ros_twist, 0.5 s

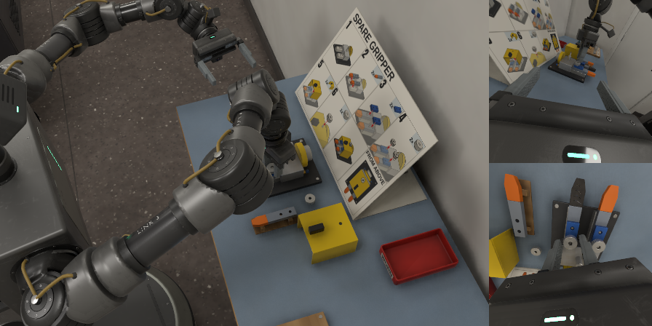R 586 -56 68, 0 0 -100, -22 97 0, 33. L 612 224 122, 10 -99 -12, -99 -10 5, 110. Base. Camera 263 -701 1190, 20 51 -84, 90 -43 -5

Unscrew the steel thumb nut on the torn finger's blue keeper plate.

right_twist: {linear: {x: 0.000, y: 0.000, z: -0.002}, angular: {x: 0.02, y: 0.00, z: 0.04}}
right_gripper: {position: 0.000}
left_twist: {linear: {x: 0.000, y: 0.000, z: 0.000}, angular: {x: 0.00, y: 0.00, z: 0.00}}
left_gripper: {position: 0.110}
cmd_vel: {linear: {x: 0.000, y: 0.000}, angular: {z: 0.000}}
